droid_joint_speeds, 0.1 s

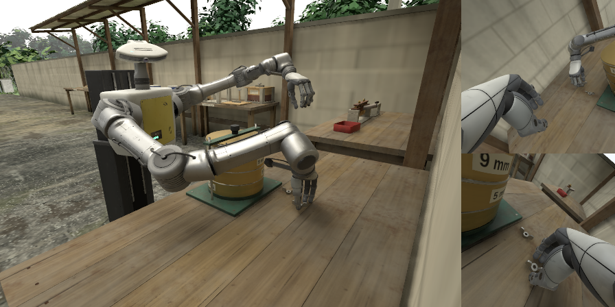R joints 64 36 -35 66 90 -81 -49, 767 -177 20, 1 2 -100, 16 99 2, 30, tips 15 28 134, 25 73 135, 7 74 135, -11 75 131. L joints 92 70 -68 105 94 -48 17, 712 169 282, 18 -17 -97, -71 66 -25, 30, tips 15 -28 134, 25 -74 136, 7 -73 135, -11 -74 132. Torso joints 555. Base. Camera 811 -905 424, -34 88 -32, 94 35 -2

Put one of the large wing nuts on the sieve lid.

[-0.02, -0.03, -0.01, -0.04, -0.02, 0.03, -0.04, 0.72, 0.006, 0.013, -0.002, 0.000, -0.013, -0.005, 0.000, 0.000, 0.000, 0.000, -0.019, 0.000, 0.00, 0.00, 0.00, 0.00, 0.00, 0.00, 0.00, 0.71, 0.000, 0.000, 0.000, 0.000, 0.000, 0.000, 0.000, 0.000, 0.000, 0.000, 0.000, 0.000, 0.000, 0.000, 0.000, 0.00]
